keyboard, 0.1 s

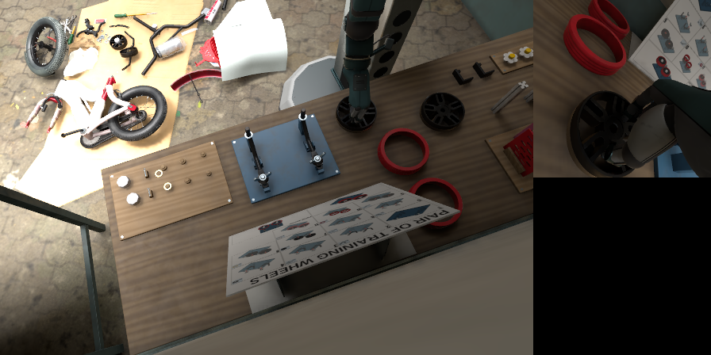R 183 804 479, -5 100 0, 4 0 -100, 23, tips 15 20 124, 15 72 125, 6 45 64. Base. Camera 825, -7 94 34, 100 7 0

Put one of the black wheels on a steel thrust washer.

> a1 r16 x15 thumb 0 1 0
